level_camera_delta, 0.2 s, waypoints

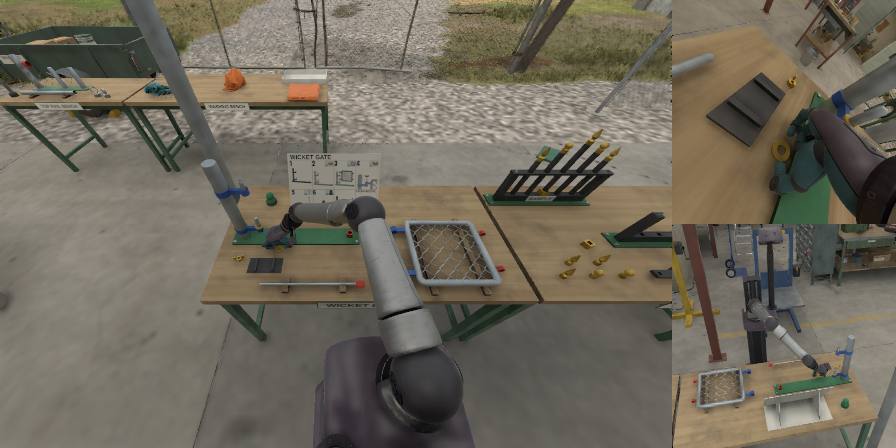R -249 827 547, 0 100 -1, -100 0 -9, 28, tips 16 17 106, 16 76 107, 6 44 74, -10 40 66, -22 39 60. Base. Head 0 50. Camera 1611, 0 77 64, 100 0 0

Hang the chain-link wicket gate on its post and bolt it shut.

R500511500500501500501t501500500i500500500m499500500r499500500l500500500 B500499500 E500500
